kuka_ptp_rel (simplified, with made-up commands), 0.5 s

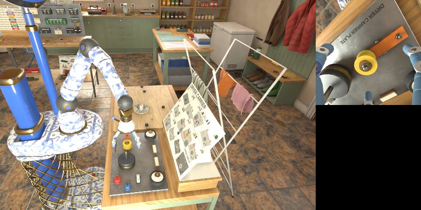R joints -19 25 -56 124 29 46 -75, 378 -175 70, -1 0 -100, 94 33 -1, 140, tips 0 -78 147, 68 39 147, -67 39 147. Torso joints 528. Base. Camera 387 -970 837, 16 82 -56, 99 -17 4

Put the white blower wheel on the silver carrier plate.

PTP_REL {A1 -18.73, A2 -3.90, A3 -0.74, A4 0.24, A5 -4.52, A6 1.32, A7 14.08}
GRIP(104.1)
SET_thumb({thumb_x 0.0, thumb_y 9.5, thumb_z -0.1})
SET_index({index_x -13.5, index_y -8.0, index_z 0.1})
SET_middle({middle_x 14.5, middle_y -9.3, middle_z 0.0})
